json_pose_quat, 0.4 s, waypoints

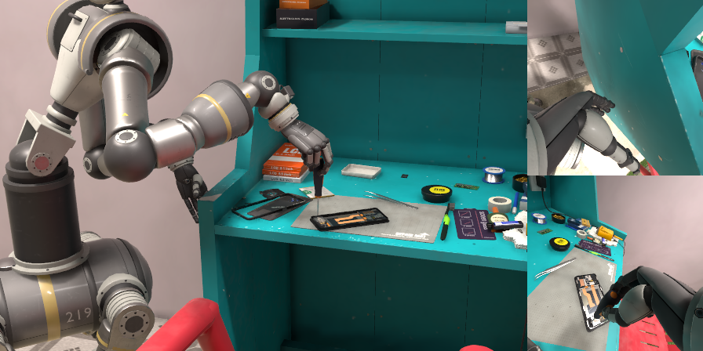R 514 -485 871, 22 13 -97, 50 -86 -1, 14, tips 14 24 104, 21 52 106, 6 49 105, -9 37 47, -18 35 43. L 356 -233 727, -15 -90 -41, -48 -30 83, 81, tips 13 10 103, 18 -89 104, 3 -89 105, -11 -90 102, -24 -88 86. Camera -230 -1834 1407, 39 86 -34, 90 -43 -3
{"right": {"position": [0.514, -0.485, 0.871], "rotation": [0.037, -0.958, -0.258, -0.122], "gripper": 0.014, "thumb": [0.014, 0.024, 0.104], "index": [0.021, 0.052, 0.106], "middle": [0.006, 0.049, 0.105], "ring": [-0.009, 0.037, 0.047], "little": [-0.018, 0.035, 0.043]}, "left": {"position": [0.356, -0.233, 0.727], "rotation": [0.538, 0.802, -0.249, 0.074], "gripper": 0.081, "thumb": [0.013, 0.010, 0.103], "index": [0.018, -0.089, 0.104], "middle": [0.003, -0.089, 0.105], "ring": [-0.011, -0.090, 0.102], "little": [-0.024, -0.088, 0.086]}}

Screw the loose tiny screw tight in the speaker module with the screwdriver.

{"right": {"position": [0.519, -0.487, 0.871], "rotation": [0.072, -0.818, -0.560, -0.105], "gripper": 0.000, "thumb": [0.016, 0.035, 0.102], "index": [0.018, 0.043, 0.102], "middle": [0.005, 0.049, 0.105], "ring": [-0.009, 0.037, 0.046]}}
